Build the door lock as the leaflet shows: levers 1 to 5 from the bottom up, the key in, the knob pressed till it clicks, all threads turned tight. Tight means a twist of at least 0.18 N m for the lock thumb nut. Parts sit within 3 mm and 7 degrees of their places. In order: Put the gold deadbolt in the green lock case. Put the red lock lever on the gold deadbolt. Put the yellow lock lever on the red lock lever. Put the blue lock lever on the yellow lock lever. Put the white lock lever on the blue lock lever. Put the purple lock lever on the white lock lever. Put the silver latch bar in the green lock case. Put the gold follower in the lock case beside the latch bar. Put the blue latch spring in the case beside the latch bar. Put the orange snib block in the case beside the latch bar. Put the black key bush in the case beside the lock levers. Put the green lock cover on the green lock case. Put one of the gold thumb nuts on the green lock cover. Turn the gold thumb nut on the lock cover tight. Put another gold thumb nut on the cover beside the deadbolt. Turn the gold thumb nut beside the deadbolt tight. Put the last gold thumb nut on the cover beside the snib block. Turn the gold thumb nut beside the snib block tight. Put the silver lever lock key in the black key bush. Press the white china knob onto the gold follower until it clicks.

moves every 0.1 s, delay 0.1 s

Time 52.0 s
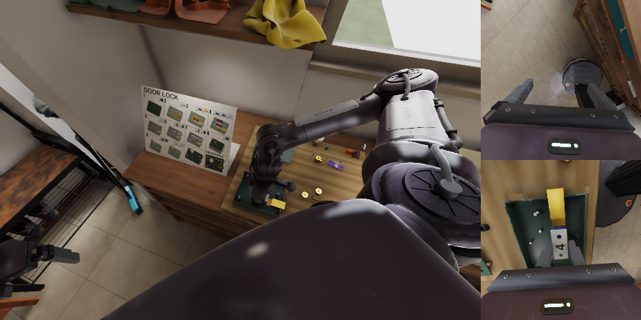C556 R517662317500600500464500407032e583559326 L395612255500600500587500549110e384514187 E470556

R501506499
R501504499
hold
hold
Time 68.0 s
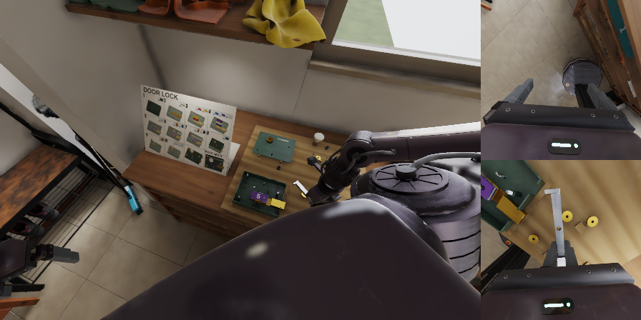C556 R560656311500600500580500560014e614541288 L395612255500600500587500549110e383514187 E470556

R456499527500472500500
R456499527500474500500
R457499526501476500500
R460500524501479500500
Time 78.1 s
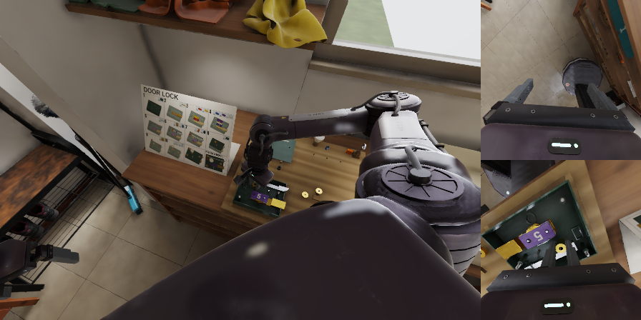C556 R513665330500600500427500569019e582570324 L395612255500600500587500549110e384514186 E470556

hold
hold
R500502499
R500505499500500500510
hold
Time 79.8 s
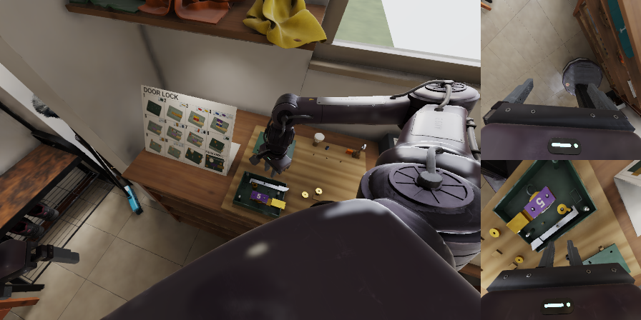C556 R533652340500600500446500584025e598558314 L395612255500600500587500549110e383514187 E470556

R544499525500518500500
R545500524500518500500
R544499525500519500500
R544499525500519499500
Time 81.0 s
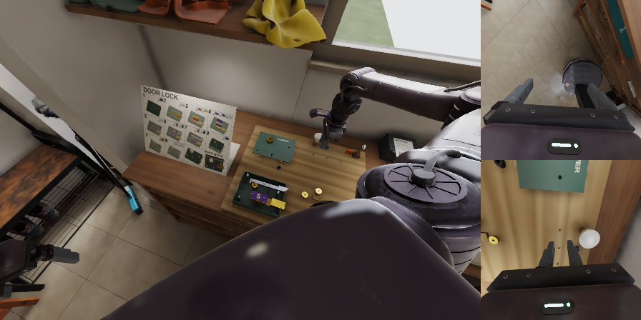C556 R593652374500600500526500597025e604555308 L395612255500600500587500549110e383514187 E470556

R527517515501508500500
R515520508
R504518501500501499500
R499510499
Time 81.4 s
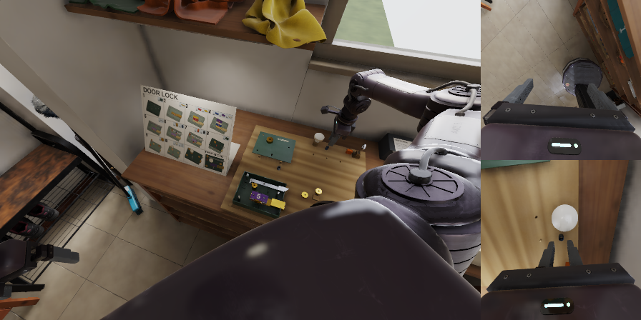C556 R602660379500600500535500594025e599560312 L395612255500600500587500549110e383514186 E470556

R499502498
hold
hold
hold
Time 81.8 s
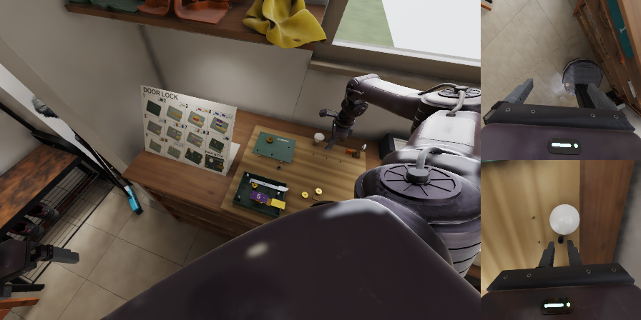C556 R602662379500600500535500594025e599560313 L395612255500600500587500549110e383514186 E470556

hold
hold
R498498499
hold
hold
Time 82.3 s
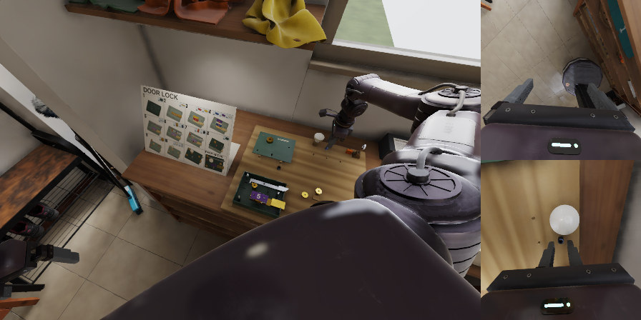C556 R602662380500600500535500594025e599560313 L395612255500600500587500549110e383514186 E470556

R500499498
hold
R500502498
R500507498
R500512498e494501505
R500515499e493505506
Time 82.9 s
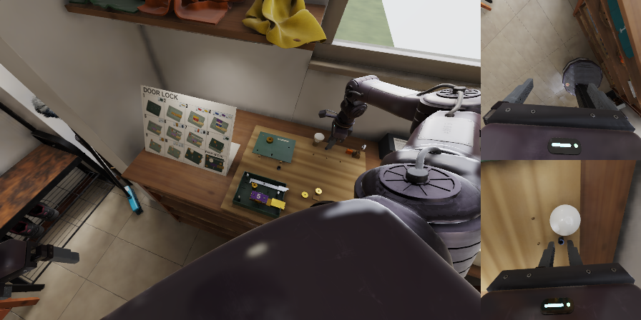C556 R602664379500600500535500594025e598561314 L395612255500600500587500549110e383514186 E470556

R499512499e494506504
R500508498
R501503499501501500475
hold
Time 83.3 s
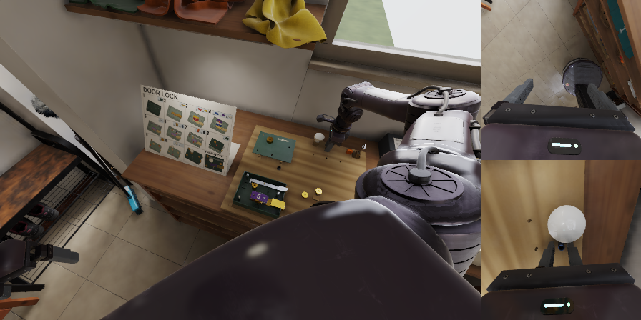C556 R602669379500600500535500594025e596562315 L395612255500600500587500549110e383514186 E470556

R499498498500500500500
hold
hold
hold
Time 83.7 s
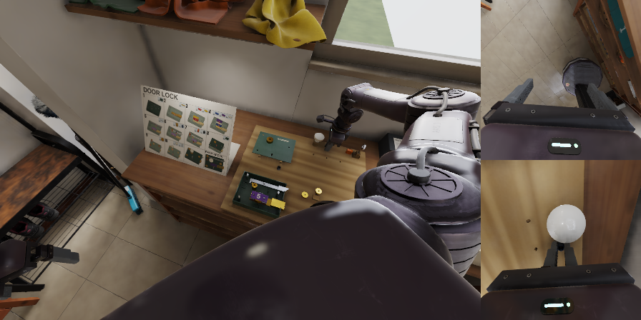C556 R602669379500600500536500593012e596562315 L395612255500600500587500549110e383514186 E470556

R498494498500501500500
R496485496500504500500
R488478489500510500500
R475475479500515500500
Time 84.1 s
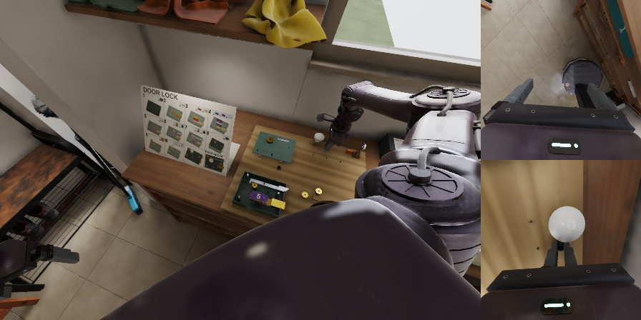C556 R601665378500600500540500592012e600559311 L395612254500600500587500549110e383514186 E470556

R465479473500519500500
R461486469500522500500
R459493468500524500500
R458497468500525501500
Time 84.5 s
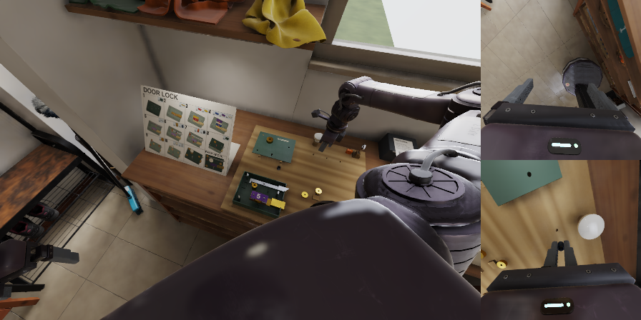C556 R585658367501600500566499575012e606553304 L395612255500600500587500549110e383514187 E470556

R458499468500527501500
R459499468500528500500
R459499468500528500500
R458499468500528501500
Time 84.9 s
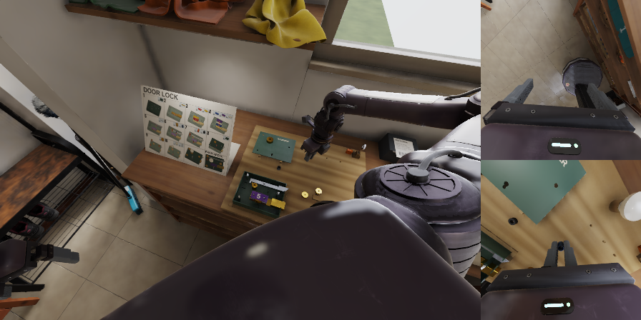C556 R567657354501600500590499543012e607553303 L395612255500600500587500549110e383514187 E470556

R458500468499528501500
R459500468499527500500
R459499468500526500500
R459499468500524500500
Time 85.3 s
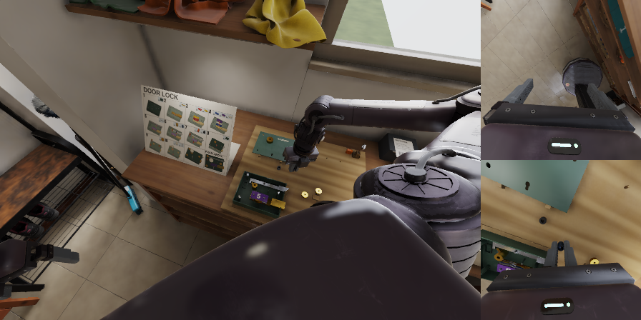C556 R548657340500600500600500503012e604556307 L395612255500600500587500549110e383514187 E470556

R460500468500522500500e481513520
R460501469500520500500
R468504475500516500500
R481510484499510500500
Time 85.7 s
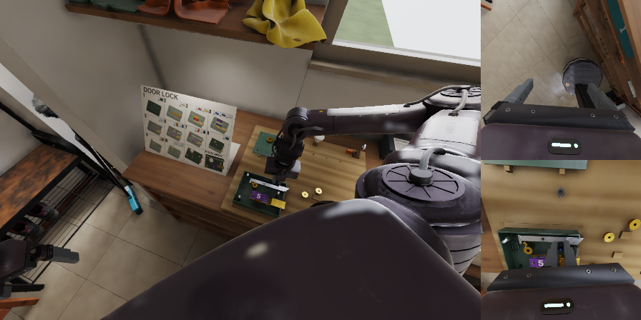C556 R530658327500600500596500471012e596562315 L395612255500600500587500549110e384514187 E470556

R492509492500505501500
R498504497
R500501498500500500500
hold
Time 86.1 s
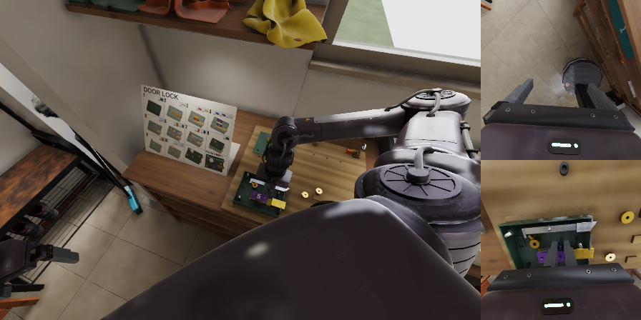C556 R526661324500600500594500465012e594564317 L395612255500600500587500549110e384514186 E470556

hold
R501499500
hold
R501501500
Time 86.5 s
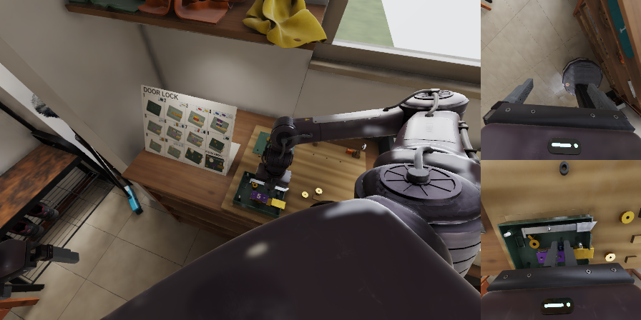C556 R527661324500600500594500465012e595564317 L395612255500600500587500549110e384514187 E470556

R501504500
R501506499
R500506499
R500504500
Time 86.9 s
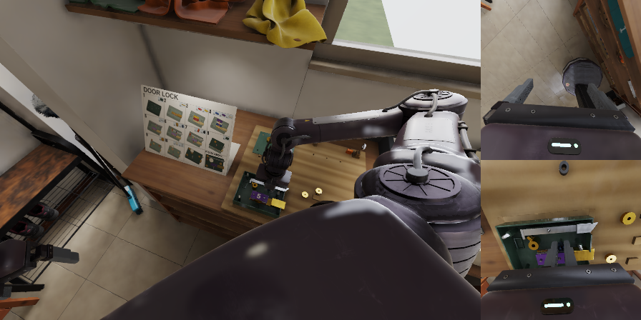C556 R527663324500600500594500465012e594565317 L395612255500600500587500549110e384514187 E470556

hold
hold
hold
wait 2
R502500499
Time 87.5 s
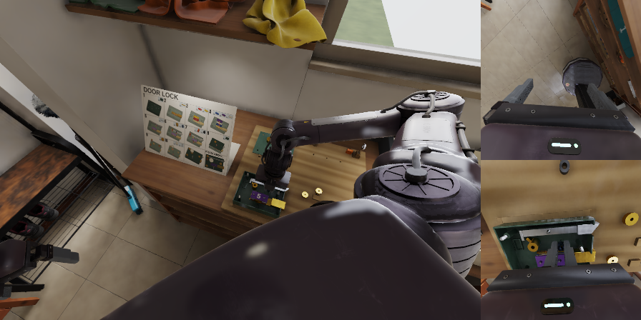C556 R527664325500600500594500465012e594565317 L395612255500600500587500549110e384514187 E470556

hold
hold
hold
R500506499
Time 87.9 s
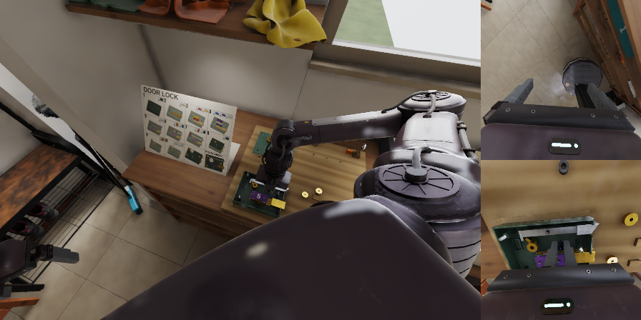C556 R527664324500600500594500465012e594565317 L395612255500600500587500549110e384514187 E470556

R500512499
R500511499
R500506500500500500510
R501502499500500500509
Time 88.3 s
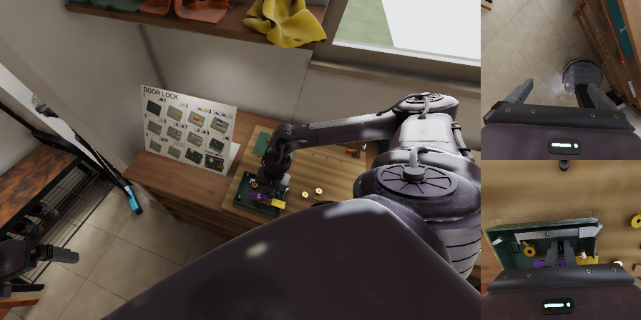C556 R527668324500600500594500465012e593567317 L395612255500600500587500549110e384514187 E470556

hold
hold
hold
hold
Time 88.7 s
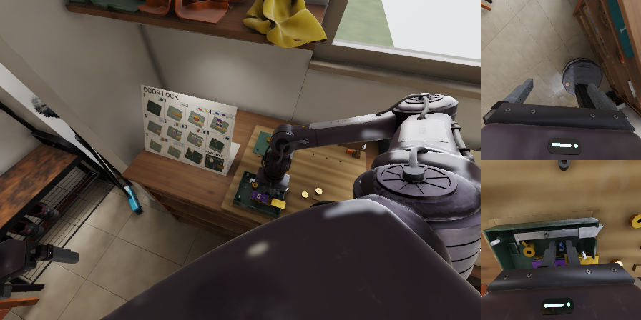C556 R527668324500600500594500465021e593567317 L395612255500600500587500549110e384514187 E470556

R500498499
R500491499
R501483500
R506475502
R514471506500501500508
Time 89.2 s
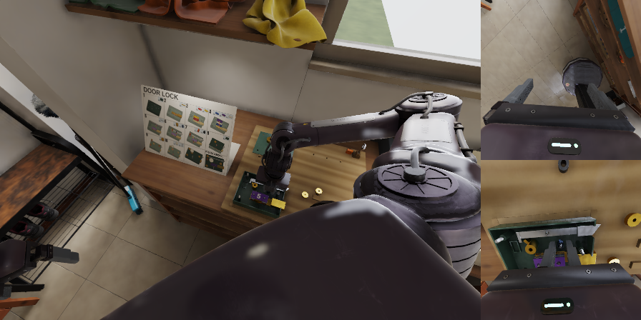C556 R527663325500600500594500465021e595564316 L395612255500600500587500549110e384514187 E470556

R528481513
R541493521
R547499524500501500500
R547499524
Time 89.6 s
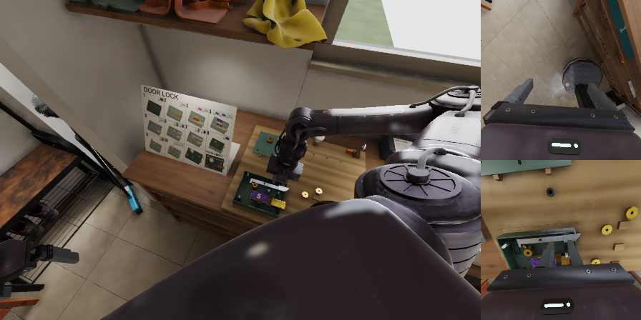C556 R541657332500600500593500464029e605555307 L395612255500600500587500549110e384514187 E470556

R546499523500502500500
R546500523
R546500523501502500500
R546499523
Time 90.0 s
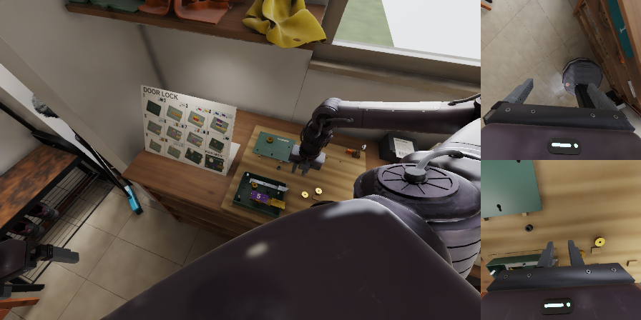C556 R562657342500600500592500462029e610549299 L395612255500600500587500549110e383514187 E470556

R546499523500502500500
R546499524
R546499524500502500500
R545499523
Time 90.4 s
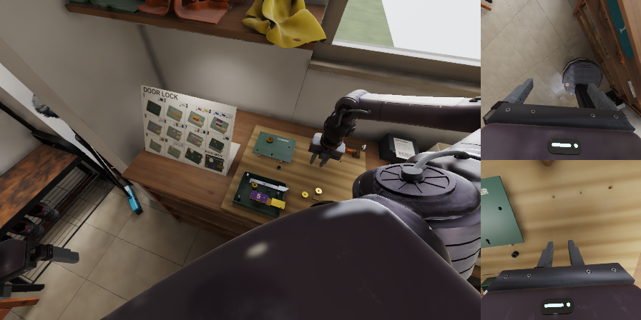C556 R583657353500600500591500459029e611548297 L395612255500600500587500549110e383514187 E470556

R545499523501501499500
R546499523501502499500
R546499523
R545500522500501500500
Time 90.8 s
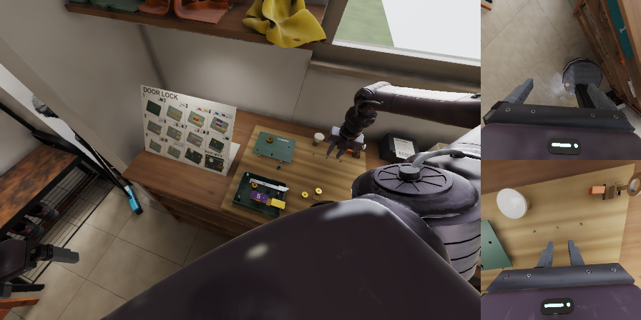C556 R603657363500600500590500457029e609550300 L395612255500600500587500549110e383514187 E470556

R545501522500502500500
R542503521
R529507515
R516510508e485511517
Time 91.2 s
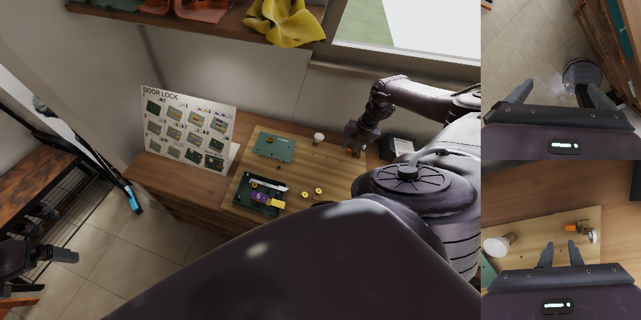C556 R622658372499600500589501455029e602558309 L395612255500600500587500549110e383514186 E470556

R508506502e491504509
hold
hold
hold
